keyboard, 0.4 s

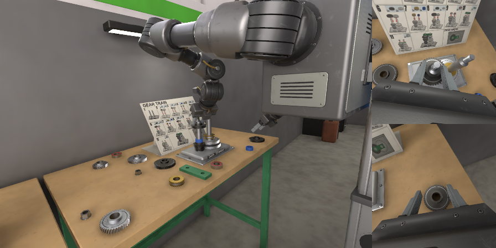R 401 286 1051, -42 71 57, 80 0 60, 62. L 49 186 870, -24 71 67, 94 0 34, 36. Base. Camera 358, -1 22 98, 100 6 0

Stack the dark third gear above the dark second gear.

L> f42 x10
